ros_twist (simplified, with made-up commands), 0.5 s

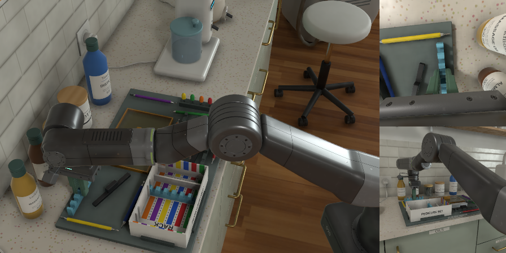R 779 -230 35, 0 0 -100, 89 -45 0, 11. Base. Camera 664 570 1007, -14 -70 -70, -98 19 0

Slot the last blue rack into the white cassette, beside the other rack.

twist: {linear: {x: -0.054, y: 0.038, z: 0.095}, angular: {x: 0.00, y: -0.01, z: -0.20}}
gripper: {position: 0.000}
cmd_vel: {linear: {x: 0.000, y: 0.000}, angular: {z: 0.000}}
